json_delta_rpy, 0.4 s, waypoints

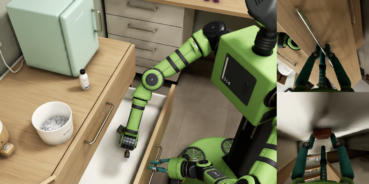R 425 -282 546, -33 -68 -65, 94 -15 -32, 47. L 443 -14 630, 58 -67 -46, -33 32 -89, 16. Camera 764 542 1740, -29 -63 -72, -90 43 -1

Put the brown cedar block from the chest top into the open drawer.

{"right": {"position": {"x": 0.5, "y": 0.8, "z": -1.3}, "rotation": {"roll": 0.0, "pitch": -0.1, "yaw": 0.8}, "grip": 0.36}, "left": {"position": {"x": -1.3, "y": 3.1, "z": -2.0}, "rotation": {"roll": 0.1, "pitch": 0.4, "yaw": -0.1}, "grip": 0.00}}
